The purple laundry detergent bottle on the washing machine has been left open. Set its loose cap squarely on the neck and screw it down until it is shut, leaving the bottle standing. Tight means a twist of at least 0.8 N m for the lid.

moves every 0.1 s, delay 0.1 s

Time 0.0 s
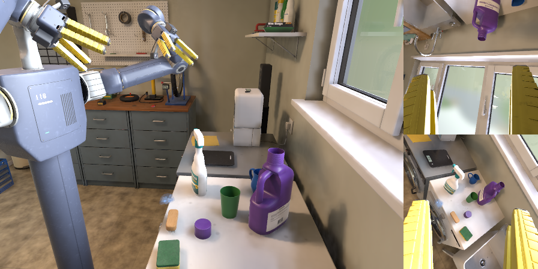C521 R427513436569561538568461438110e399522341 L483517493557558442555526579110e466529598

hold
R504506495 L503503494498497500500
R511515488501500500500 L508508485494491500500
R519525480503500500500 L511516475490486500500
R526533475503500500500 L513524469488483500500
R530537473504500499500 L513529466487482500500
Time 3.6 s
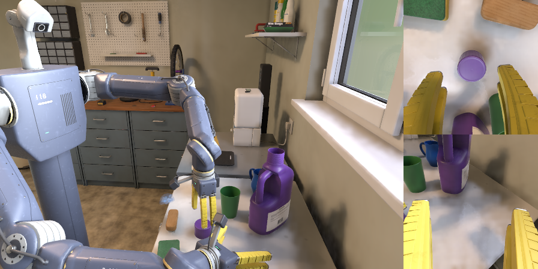C521 R527629385566534567571500430110e404609365 L500636424500600500469500595080e480548503

L500510500
L500520501
L499525501
L499524500500500500460
L500520500500500499460
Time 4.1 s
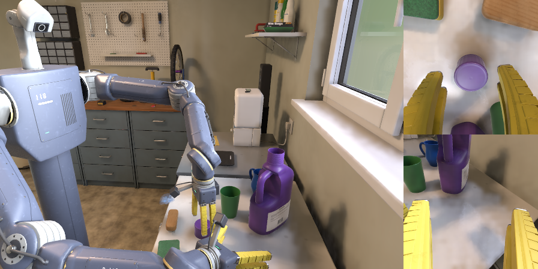C521 R527629385566534567571500429110e404609365 L500646425499600500469499595080e480555502

L501514500500500499460
L500508500
L500503500500500500460
L500500500500500500460
L500499500500500500460
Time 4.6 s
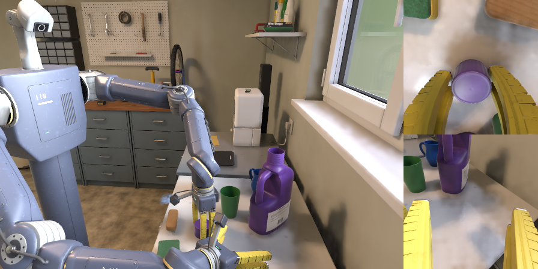C521 R527629385566534567571500429110e404609365 L500650425500600500469500595050e479558501

L500500500500500500490
L500500500500500500490
L500500500500500500490
L500500500500500500490
hold
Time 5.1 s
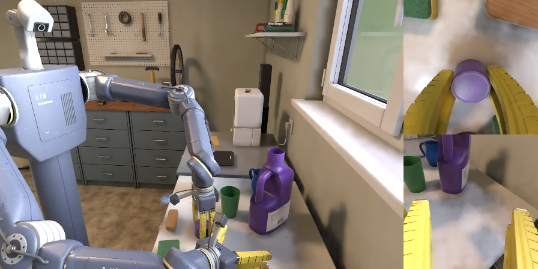C521 R527629385566534567571500429110e404609365 L500650425500600500469500595049e479558501

hold
hold
hold
L500487500
L500472500
L501457500500496500500
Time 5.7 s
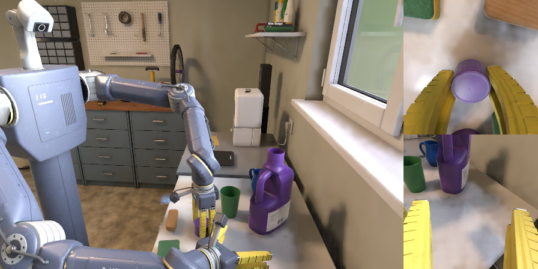C521 R527629385566534567571500430110e404609365 L500646425500600500469500595049e480556502

R500500502 L501448499500491500500
R502501508 L501442497500483501500
R504503517 L502441496500476501500
R506505527e504510515 L503443495500471501500
R507506534 L504445493501469500500
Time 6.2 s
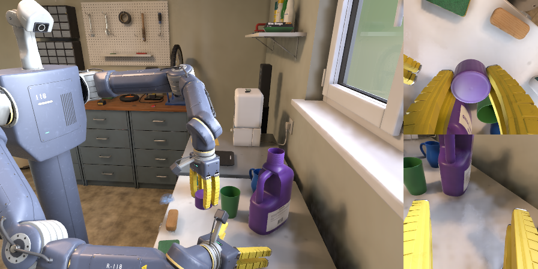C521 R529630392566534567571500430110e405611368 L501613423500600499437501578049e480534505

R509506538 L505447490501469500500
R511507538 L506448488500469500500
R512506536 L508450485500470500500
R511506533 L510451481500472500500
R511505526 L511458478500478500500
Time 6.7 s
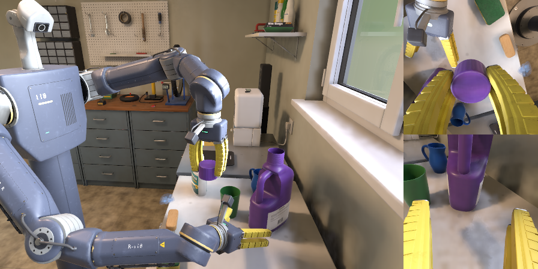C521 R534633410566534567571500430110e409614377 L504588417500600500406500535049e475522499

R511504522 L512466478500484500500
R510504518 L512475479500490499500
R509504512 L510483482500495499500
R505502506 L506492489
R502500502
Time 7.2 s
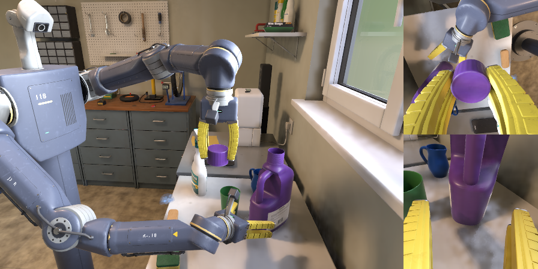C521 R540635420566534567571500430110e414613385 L510572406499600500401499513049e464519480

hold
hold
R505501506
R511502512500501500500
R516502517
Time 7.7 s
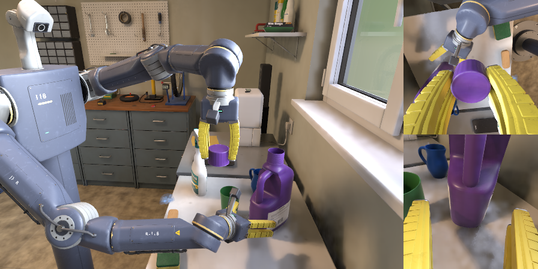C521 R541635422566534567571500429110e415612386 L510572406500600500401500513049e463519478

R517503517
R516503517500501500500
R514503515500501500460
R512502511499501500460
R509501508499501500460
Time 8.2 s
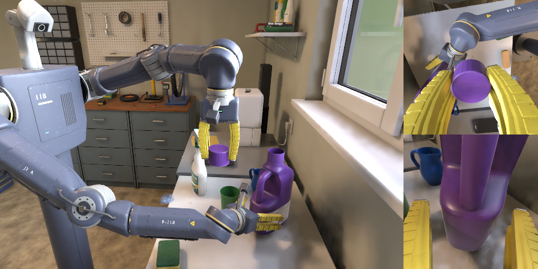C521 R550637431567534566570500429110e424606397 L510572406500600500401500513049e463519478

R505501505
R502500502500500500460
R500500500500500500460
R500500499500500500460
R500500500500500500490
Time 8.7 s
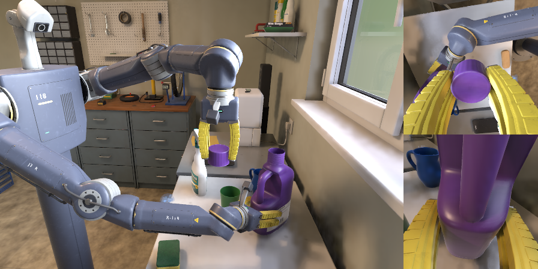C521 R552637432567534566570500428084e427602401 L510572406500600500401500513049e463519478

R499500500500500500490
R498500498500500500490
R497500496
R494500493
R492500490
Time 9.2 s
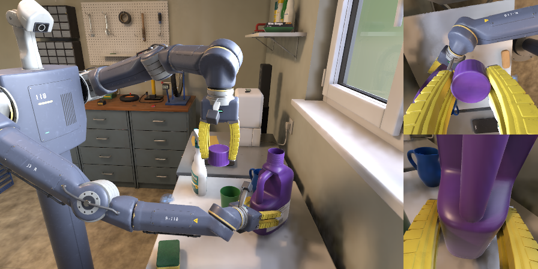C521 R551637431567534566570500428084e426604399 L510572406500600500401500513049e463519478

R488500486
R486500484e484517484
R483500482e482518483
R481500482
R478500481
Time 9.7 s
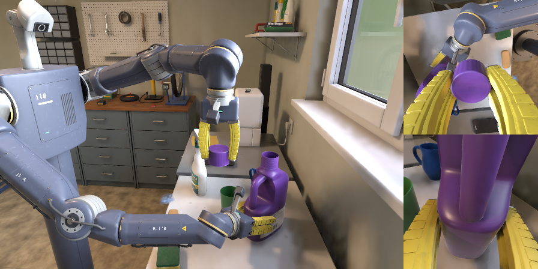C521 R543637423567534565570500428084e417613390 L510572406500600500401500513049e463519478

R476500482
R474500482
R473500483
R472500484
R472500486
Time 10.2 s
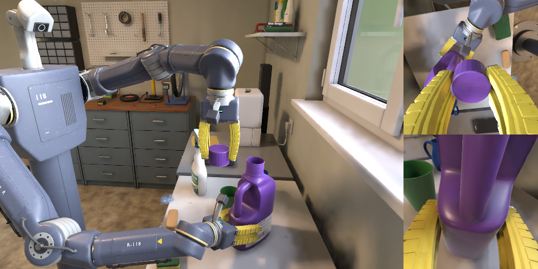C521 R530637415568534565570500428084e405620380 L510572406500600500401500513049e463519478

R472500488
R472500489 L500501500
R473500491e475511487 L500503500
R474500493e476510490 L500504500
R477500495e479508491 L500505500
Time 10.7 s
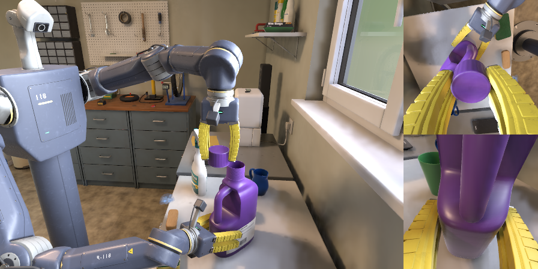C521 R515637409568534565569500428084e390626370 L510573406500600500401500513049e463519478

R479500496 L500505500
R483500497 L500505500
R486500498 L499504500
R490500499 L500503500
R494500500 L500502500
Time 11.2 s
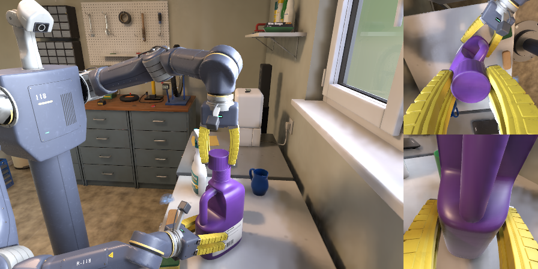C521 R505637407568534565570500428084e380630366 L510576406500600500401500513049e464520479

hold
R499500500 L500501500
hold
hold
L501500509
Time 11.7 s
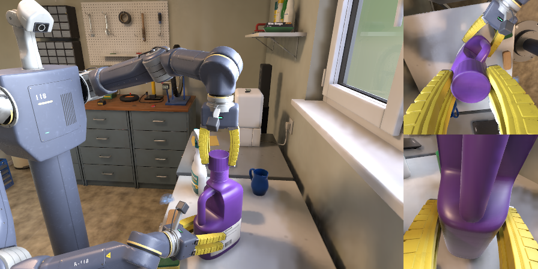C521 R504637407568534565570500428084e379630365 L510576406500600500401500513049e464521479

L503501517
L504502519
L502505514
L501506508
L500506503
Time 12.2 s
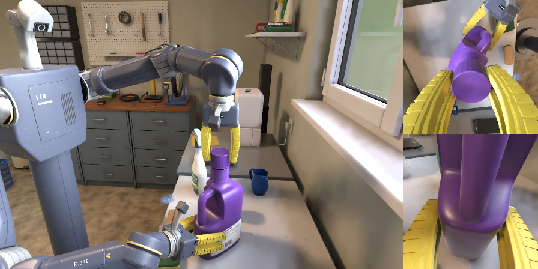C521 R504637407568534565570500428084e379630365 L512578413500600500401500513049e469519488

L500506500
L500506500
hold
L500501500
hold
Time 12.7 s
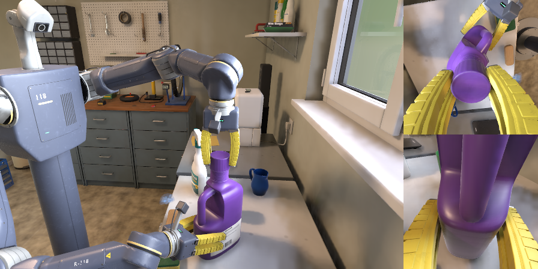C521 R504637407568534565570500428084e379630365 L512581413500600500401500513049e470520489

hold
L500507500
L500513500
L500515500
L500513500
L500511500
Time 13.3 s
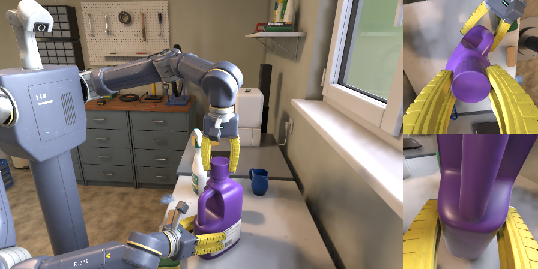C521 R504637407568534565570500428084e379630365 L512587413500600500401500513049e471524490

L500508500500501500500
L500504500500510500500
L500503500500521500500
L500503500500533500500
L500504500500543500500
